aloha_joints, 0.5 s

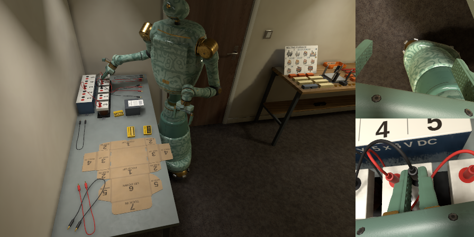R joints -37 16 45 109 46 -51 20, 208 -610 118, 55 -43 -71, -62 -79 0, 11. L joints -14 15 -9 132 55 -127 63, 283 237 121, 19 0 -98, 0 -100 1, 110. Torso joints 479. Base. Camera 1256 755 1036, -67 -38 -64, -53 84 6
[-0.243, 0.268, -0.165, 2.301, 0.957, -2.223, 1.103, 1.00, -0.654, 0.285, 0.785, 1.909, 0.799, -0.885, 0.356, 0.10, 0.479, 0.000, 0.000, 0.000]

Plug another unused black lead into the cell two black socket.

[-0.242, 0.267, -0.166, 2.300, 0.957, -2.225, 1.104, 1.00, -0.649, 0.283, 0.775, 1.886, 0.791, -0.861, 0.339, 0.00, 0.479, 0.000, 0.000, 0.000]
